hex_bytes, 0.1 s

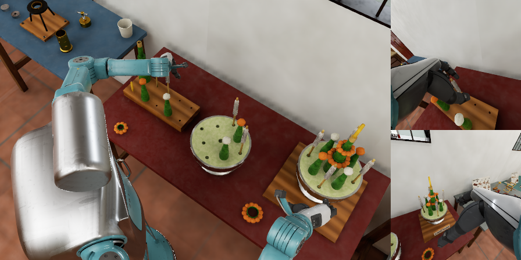R 310 981 351, -3 82 58, 100 0 4, 96, tips 15 -12 123, 21 106 124, 4 106 125. L -70 1238 1027, 32 94 13, 29 3 -96, 28, tips 21 -15 125, 21 -78 125, 5 -40 64. Camera 1533, 1 86 51, 100 -1 0

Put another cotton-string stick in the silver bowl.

80080080080080080000080080080080080080080080080077471A7FB82A7FD75FB49800800800800800800800800800
